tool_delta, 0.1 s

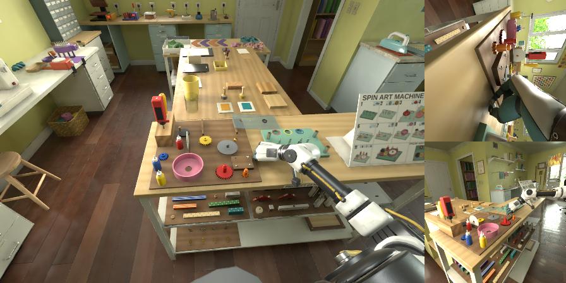R 214 604 554, 1 71 70, -100 -1 3, 3, tips 15 34 124, 16 59 125, 6 45 65, -10 42 58, -22 41 52. Base. Head -23 42. Camera 617, 0 69 73, 100 0 0

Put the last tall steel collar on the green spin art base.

R494500495500500500497t501506498i501493498m500499499r499501499l500500499 B500500500
